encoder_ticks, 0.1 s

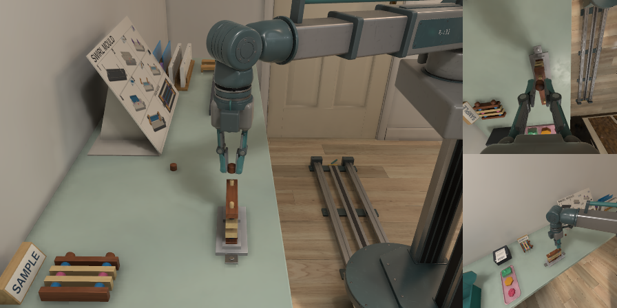R joints -34 94 133 130 0 -94 -48, 646 408 136, 0 0 -100, -99 13 0, 16. Torso joints 680. Camera 649 1088 554, 0 -86 -50, -100 0 1
1656,3120,133,130,2048,979,1503,16,680

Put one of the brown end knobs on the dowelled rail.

1656,3114,133,129,2048,985,1503,0,680
